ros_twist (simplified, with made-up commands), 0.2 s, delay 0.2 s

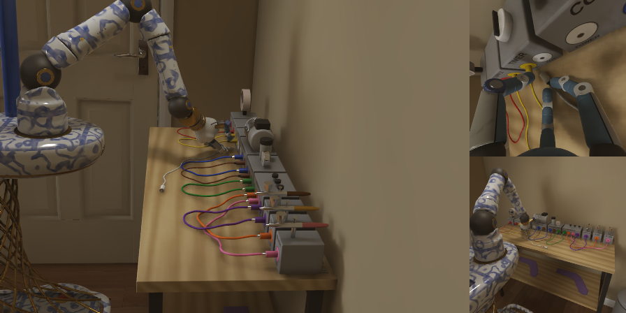R 623 192 27, 62 44 -65, -54 -36 -76, 23, tips 0 -32 146, 11 7 146, -12 6 147. Base. Camera 421 -1585 660, 13 93 -35, 99 -11 6

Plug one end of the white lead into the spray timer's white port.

twist: {linear: {x: 0.000, y: 0.001, z: -0.010}, angular: {x: 0.00, y: 0.00, z: 0.00}}
gripper: {position: 0.023}
thumb: {thumb_x: 0.000, thumb_y: 0.000, thumb_z: 0.000}
index: {index_x: 0.000, index_y: 0.000, index_z: 0.000}
middle: {middle_x: 0.000, middle_y: 0.000, middle_z: 0.000}
cmd_vel: {linear: {x: 0.000, y: 0.000}, angular: {z: 0.00}}
